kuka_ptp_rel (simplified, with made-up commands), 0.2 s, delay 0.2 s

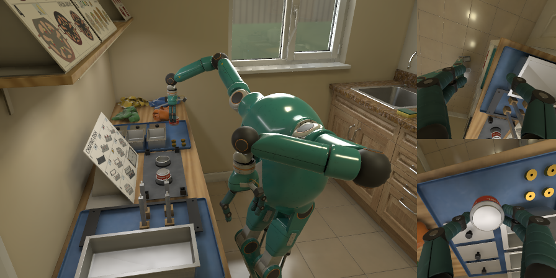R joints 54 124 -78 86 -56 65 86, 248 -685 111, 1 0 -100, 40 91 0, 52, tips 0 -35 145, 12 34 146, -12 34 146. L joints 82 97 -53 120 -72 96 46, 363 346 203, 0 1 -100, 100 0 0, 71, tips 0 45 145, 12 -44 146, -12 -44 147. Torso joints 471. Base. Camera 724 942 775, -36 -83 -43, -92 40 -1

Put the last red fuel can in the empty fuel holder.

R: PTP_REL {A1 0.20, A2 -0.68, A3 5.22, A4 5.68, A5 -2.67, A6 1.79, A7 5.53}
R: GRIP(36.9)
L: GRIP(72.0)
